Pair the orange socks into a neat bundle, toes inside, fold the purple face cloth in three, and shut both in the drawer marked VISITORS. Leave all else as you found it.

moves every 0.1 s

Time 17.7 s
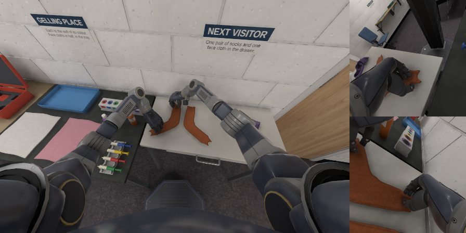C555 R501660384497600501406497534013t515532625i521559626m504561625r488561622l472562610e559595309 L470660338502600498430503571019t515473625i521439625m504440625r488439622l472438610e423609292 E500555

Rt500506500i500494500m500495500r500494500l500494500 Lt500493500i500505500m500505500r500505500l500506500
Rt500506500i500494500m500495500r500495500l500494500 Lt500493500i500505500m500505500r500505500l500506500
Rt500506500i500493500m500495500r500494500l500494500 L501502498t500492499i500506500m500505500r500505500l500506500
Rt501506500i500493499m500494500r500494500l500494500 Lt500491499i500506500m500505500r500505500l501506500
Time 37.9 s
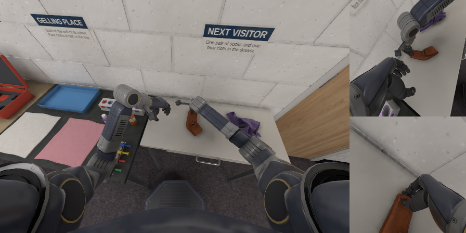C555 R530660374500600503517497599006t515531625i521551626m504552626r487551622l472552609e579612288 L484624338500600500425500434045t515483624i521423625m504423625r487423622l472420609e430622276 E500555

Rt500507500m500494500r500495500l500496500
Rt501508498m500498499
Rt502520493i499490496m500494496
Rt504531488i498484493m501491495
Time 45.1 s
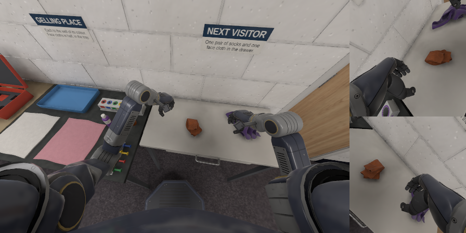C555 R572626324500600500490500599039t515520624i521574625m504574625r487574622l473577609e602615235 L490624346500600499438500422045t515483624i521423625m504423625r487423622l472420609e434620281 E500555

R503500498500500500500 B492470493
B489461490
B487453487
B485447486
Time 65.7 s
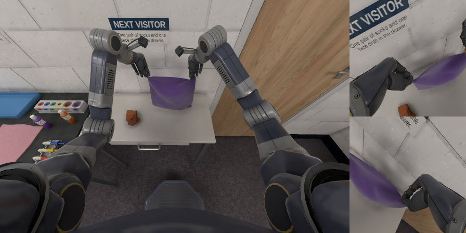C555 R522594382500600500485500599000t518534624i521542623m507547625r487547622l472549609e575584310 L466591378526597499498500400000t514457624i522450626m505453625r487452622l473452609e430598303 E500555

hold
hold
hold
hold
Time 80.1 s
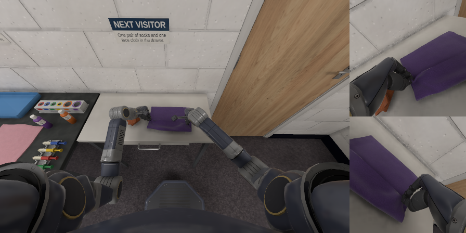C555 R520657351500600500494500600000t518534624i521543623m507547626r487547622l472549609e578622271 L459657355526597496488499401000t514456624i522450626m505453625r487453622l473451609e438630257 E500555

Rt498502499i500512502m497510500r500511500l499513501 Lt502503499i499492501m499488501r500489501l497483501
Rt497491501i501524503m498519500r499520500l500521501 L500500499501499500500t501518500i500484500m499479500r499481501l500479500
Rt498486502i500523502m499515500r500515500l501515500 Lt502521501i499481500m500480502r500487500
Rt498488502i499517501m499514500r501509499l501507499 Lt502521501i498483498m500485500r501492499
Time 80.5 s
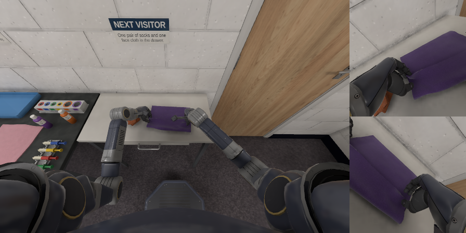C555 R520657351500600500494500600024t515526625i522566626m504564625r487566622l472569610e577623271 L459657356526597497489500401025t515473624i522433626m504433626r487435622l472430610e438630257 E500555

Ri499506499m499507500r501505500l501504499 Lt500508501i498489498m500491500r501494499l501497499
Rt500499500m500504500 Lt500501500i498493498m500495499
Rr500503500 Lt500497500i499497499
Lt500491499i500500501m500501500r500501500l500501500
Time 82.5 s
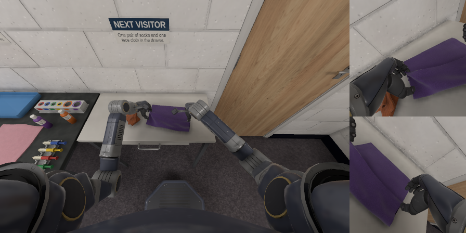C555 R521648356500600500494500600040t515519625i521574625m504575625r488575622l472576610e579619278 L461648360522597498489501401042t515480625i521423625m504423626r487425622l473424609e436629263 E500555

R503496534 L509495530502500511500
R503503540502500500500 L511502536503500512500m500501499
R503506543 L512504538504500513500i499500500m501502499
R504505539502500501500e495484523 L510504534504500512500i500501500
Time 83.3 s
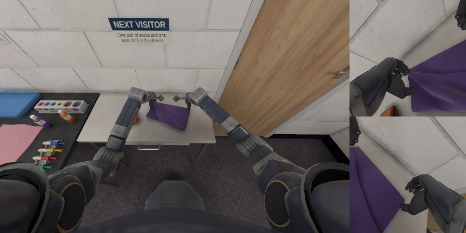C555 R522649377499600504494496600040t515519625i521574625m504575625r488575622l472576610e577610291 L465649379501600504488504401040t515481625i521425625m504426625r487425622l472423609e435621281 E500555

Li499501501
hold
R501501501 L500501500m500501501
hold
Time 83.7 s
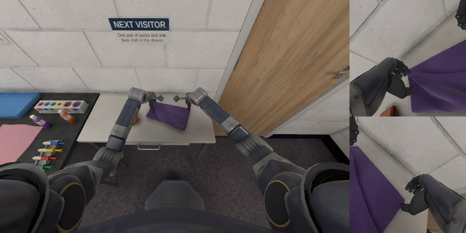C555 R522650378499600504494496600040t515519625i521574625m504575625r488575622l472576610e577610291 L465650379501600504488504401040t515481625i521426626m504426625r487425622l472423609e435621280 E500555

hold
L500499499i500500499
Lm500499500
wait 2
L499498498
L497493490500499500500i501500500
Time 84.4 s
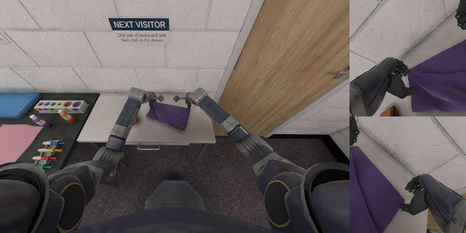C555 R522650378499600504494496600040t515519625i521574625m504575625r488575622l472576610e577610291 L465650379501600504488504401040t515481625i521426625m504426626r487425622l472423609e435621280 E500555

L496487482500498500500m500499499e496504491
L495485478500497500500
L495486477499497500500
L494488476499497500500
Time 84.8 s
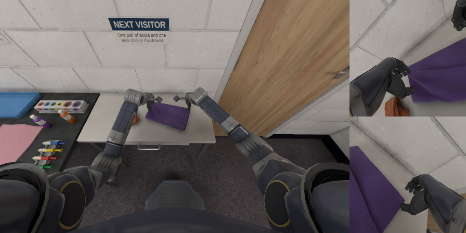C555 R522650378499600504494496600040t515519625i521574625m504575625r488575622l472576610e577610291 L463645372501600504492504400040t515481625i522426625m504426625r487425622l472423609e434623275 E500555

L494490476500497500500i499500500m500500501
L494493475500497500500
L494495474499496500500
L494498475499496501500
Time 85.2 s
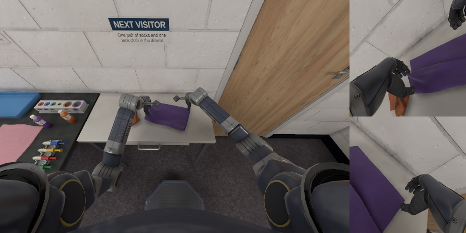C555 R522650378499600504494496600040t515519625i521574625m504575625r488575622l472576610e577610291 L460641360501600504497504400040t515481625i521425625m504425626r487425622l472423609e435627267 E500555

L493501476500496501500
L493504476500496500500
L494506477500496500500
L493508478500497500500
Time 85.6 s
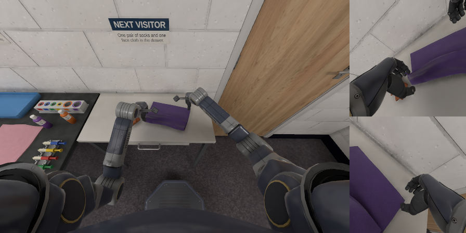C555 R522650378499600504494496600040t515519625i521574625m504575625r488575622l472576610e577610291 L457642350500600504504504400040t515481625i521425625m504425626r487425622l472423609e439630256 E500555

L494508479500497500500
L496505486
Lm501500500
Lm501500499
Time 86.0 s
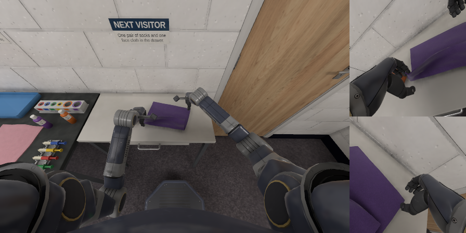C555 R522650378499600504494496600040t515519625i521574625m504575625r488575622l472576610e577610291 L455645344500600504506504400040t515481625i521426625m504425626r487425622l472423609e442631249 E500555

Li500501501
hold
Lm500501500
hold
L500499498
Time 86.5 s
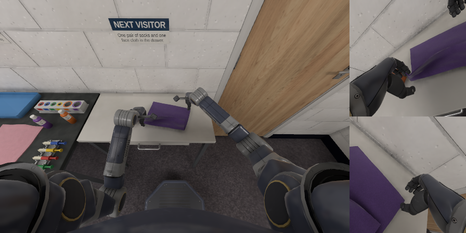C555 R522650378499600504494496600040t515519625i521574625m504575625r488575622l472576610e577610291 L456645344500600504506504400040t515481625i521426626m504426625r487425622l472423609e442631249 E500555

Li500500499
L500499499i500499499
hold
Lm499499500
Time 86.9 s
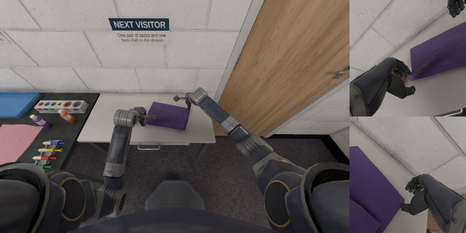C555 R522650378499600504494496600040t515519625i521574625m504575625r488575622l472576610e577610291 L456645344500600504506504400040t515481625i521426625m504426625r487425622l472423609e442631249 E500555

hold
hold
L501502507500498500500
L501505517502496500500
L502507523503495500500m501500500
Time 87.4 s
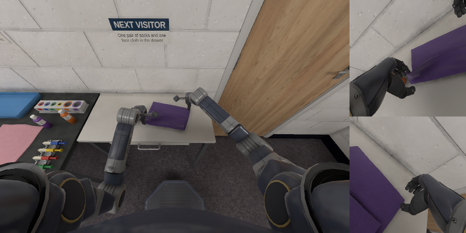C555 R522650378499600504494496600040t515519625i521574625m504575625r488575622l472576610e577610291 L456646348500600505509505401040t515481625i521425625m503425625r487425622l472423609e441631252 E500555

L502509523503495500500
L502510522504495501500
L502510520505495501500
L502511519505496501500
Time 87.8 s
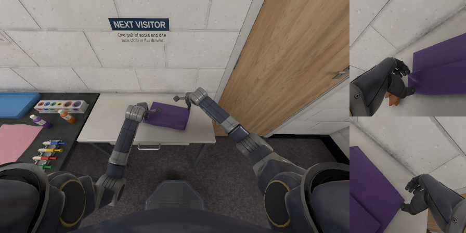C555 R522650378499600504494496600040t515519625i521574625m504575625r488575622l472576610e577610291 L457651359498599511517511402040t515481625i521426625m504425625r487425622l472423609e440630257 E500555

L502511517504496501500
L502511514504497500500
L501510509503498500500m500501501
L500509506502498501500
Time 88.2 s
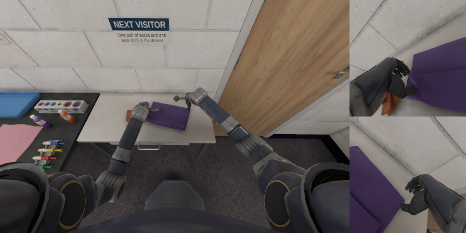C555 R522650378499600504494496600040t515519625i521574625m504575625r488575622l472576610e577610291 L457656365497599515521515403040t515481625i521426625m504426626r487425622l472423609e439630260 E500555

L501509506503498501500
L500507504
Li500500501
hold
hold
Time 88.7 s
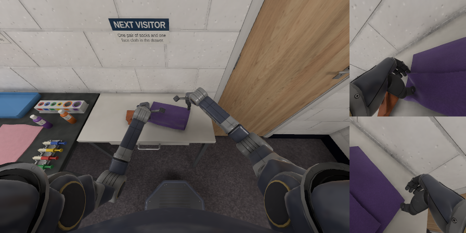C555 R522650378499600504494496600040t515519625i521574625m504575625r488575622l472576610e577610291 L457658367496598517522518404040t515481625i521425626m504426626r487425622l472423609e439629260 E500555

L500500501m499499499r500499500l500499500
L499500502t500510500i500490500m499489499r500491500l500491500
L499500502t500519499i500481499m499480499r500484500l500484499
L499500502t500521499i500485499m500485500
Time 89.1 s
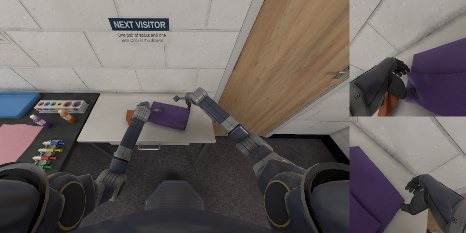C555 R522650378499600504494496600040t515519625i521574625m504575625r488575622l472576610e577610291 L457658368496598517522517404049t515484625i521420626m503420625r487420622l472418609e439629261 E500555

L500500501t501518498i500493499m501493500
L500500501t501512498m501500500
L499501501t501508499i500501500
L499501501t500504500
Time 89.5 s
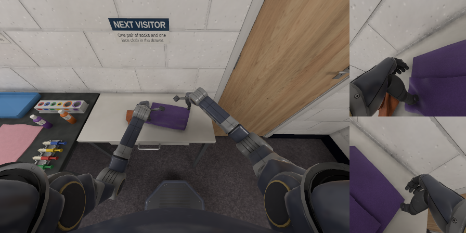C555 R522650378499600504494496600040t515519625i521574625m504575625r488575622l472576610e577610291 L457658369496598517522517404080t515504623i521409625m504409625r487409622l472407608e439629262 E500555

L499500501t500501500e495499504
L500500502t500498500
L499500502t500496500
L500500502t500494501
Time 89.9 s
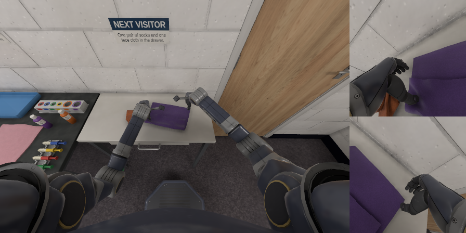C555 R522650378499600504494496600040t515519625i521574625m504575625r488575622l472576610e577610291 L457657370496599517522517404079t515504623i521410625m504409625r487409622l472407608e438628264 E500555

Lt500494501
Lt500495501
Lt500495501
hold
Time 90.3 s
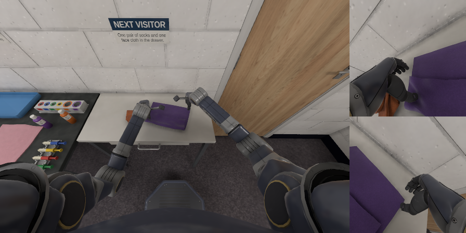C555 R522650378499600504494496600040t515519625i521574625m504575625r488575622l472576610e577610291 L457657371496599517522517404074t515499624i521410625m504409625r487409622l472407608e437628265 E500555

L500500499500501500500t500496500
L503500499500508500500
L506500500499515500500t500497500
L507501500498518499500
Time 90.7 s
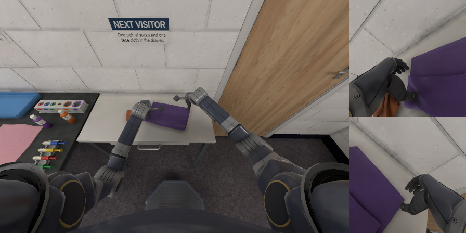C555 R522650378499600504494496600040t515519625i521574625m504575625r488575622l472576610e577610291 L458657371497599516514516402071t515496624i521410625m504409625r487409622l472407608e437628264 E500555

L507501500498518499500
L507501500496517500500
L507502500494517501500
L506504501490514501500t501500500
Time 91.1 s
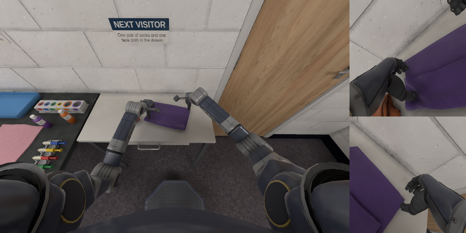C555 R522650378499600504494496600040t515519625i521574625m504575625r488575622l472576610e577610291 L461658371501600509485509402070t514495624i521410625m504409625r487409622l472407608e433626268 E500555

L505506500488511502500
L503504495492504501500t501501500
L500502490497498500500
L498501487500494500500
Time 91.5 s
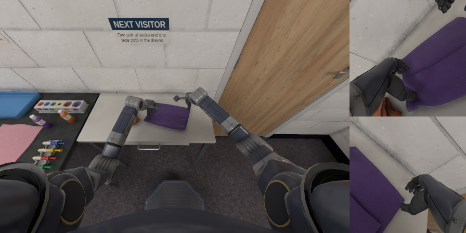C555 R522650378499600504494496600040t515519625i521574625m504575625r488575622l472576610e577610291 L463660369500600497477497403071t515495624i521409625m504409625r487409622l472407608e431624273 E500555

L497501486500493500500
L498501486500494500500t501502500
L498501487500494500500
L498501487500494500500m500501500
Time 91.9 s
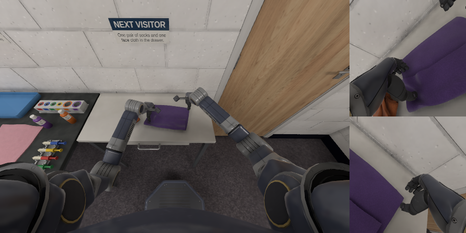C555 R522650378499600504494496600040t515519625i521574625m504575625r488575622l472576610e577610291 L462659364500600498486498401072t515496624i521409625m504409625r487409622l472407608e433626268 E500555

L499502487500494500500t501502501
L499502487500494500500t500502501m500502501
L499501486500494500500
L499502486499493500500
